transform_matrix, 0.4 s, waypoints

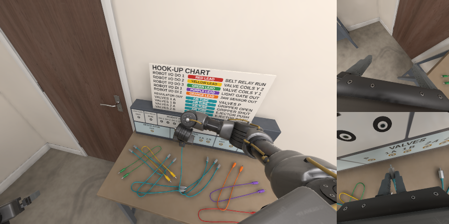R 583 -308 939, 35 -23 -91, -58 -81 -2, 14. L 493 432 1041, 68 10 -73, 15 -99 0, 110. Base. Head -22 40. Camera 131 -29 1625, 71 -28 -64, -37 -93 0
right matrix: 0.734 -0.584 0.346 0.583 -0.537 -0.812 -0.230 -0.308 0.415 -0.017 -0.910 0.939; gripper: 0.014
left matrix: 0.721 0.147 0.677 0.493 0.110 -0.989 0.097 0.432 0.684 0.004 -0.729 1.041; gripper: 0.110
base: 0.000 0.000 0.000
head: -0.376 0.698

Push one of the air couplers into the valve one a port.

right matrix: 0.740 -0.584 0.335 0.591 -0.530 -0.812 -0.244 -0.315 0.414 0.003 -0.910 0.920; gripper: 0.000
left matrix: 0.720 0.146 0.678 0.492 0.109 -0.989 0.098 0.431 0.685 0.003 -0.728 1.043
